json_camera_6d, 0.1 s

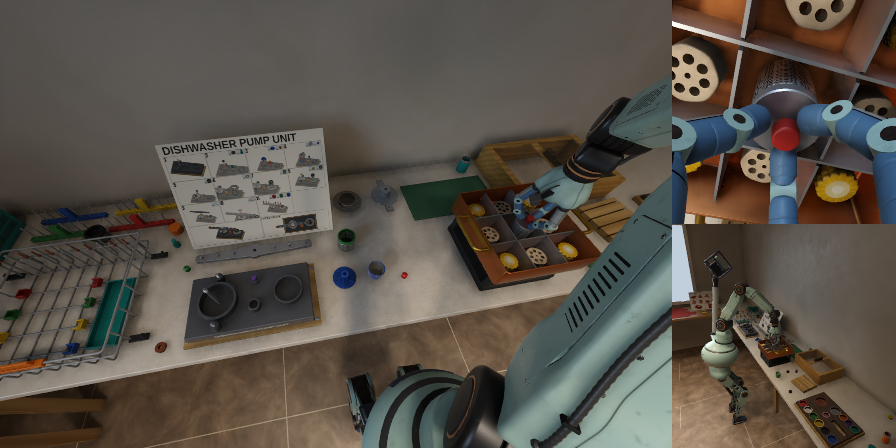R 472 -13 623, -1 57 82, 7 -82 57, 20, tips 0 -18 145, 15 9 145, -17 9 145. Base. Head -10 55. Camera 674, 0 -57 -82
{"arm": {"position": [0.472, -0.013, 0.623], "rotation": [-0.997, -0.063, 0.036, 0.072, -0.816, 0.573], "gripper": 0.020, "thumb": [0.000, -0.018, 0.145], "index": [0.015, 0.009, 0.145], "middle": [-0.017, 0.009, 0.145]}, "base": [0.000, 0.000, 0.000], "head": [-0.175, 0.959]}

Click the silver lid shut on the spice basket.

{"arm": {"position": [0.472, -0.027, 0.603], "rotation": [-0.997, -0.063, 0.037, 0.072, -0.817, 0.572], "gripper": 0.061, "thumb": [0.000, -0.040, 0.146], "index": [0.034, 0.020, 0.146], "middle": [-0.035, 0.020, 0.146]}, "base": [0.000, 0.000, 0.000], "head": [-0.173, 0.960]}
